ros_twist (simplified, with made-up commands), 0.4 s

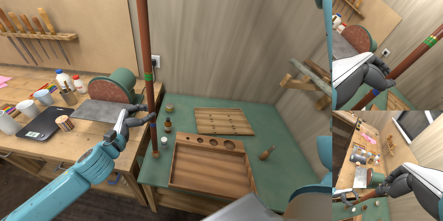R 444 -111 678, 1 2 -100, 93 36 2, 0, tips 15 42 122, 21 56 125, 4 59 124. L 448 -103 315, 14 -99 -8, -99 -14 1, 18, tips 16 -29 124, 20 -61 125, 6 -62 125. Base. Head -22 44. Camera 122 -31 638, 67 -27 -69, -38 -93 0

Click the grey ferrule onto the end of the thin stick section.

right_twist: {linear: {x: 0.003, y: 0.000, z: 0.008}, angular: {x: -0.03, y: 0.02, z: 0.00}}
right_gripper: {position: 0.044}
right_thumb: {thumb_x: -0.002, thumb_y: -0.027, thumb_z: 0.002}
right_index: {index_x: 0.000, index_y: 0.022, index_z: 0.000}
right_middle: {middle_x: 0.002, middle_y: 0.018, middle_z: 0.002}
left_twist: {linear: {x: 0.000, y: 0.000, z: 0.000}, angular: {x: 0.00, y: 0.00, z: 0.00}}
left_gripper: {position: 0.003}
left_thumb: {thumb_x: 0.003, thumb_y: 0.000, thumb_z: 0.000}
left_index: {index_x: 0.000, index_y: 0.000, index_z: 0.000}
left_middle: {middle_x: 0.000, middle_y: 0.000, middle_z: 0.000}
cmd_vel: {linear: {x: 0.000, y: 0.000}, angular: {z: 0.000}}
head: {pan: 0.00, tilt: 0.00}
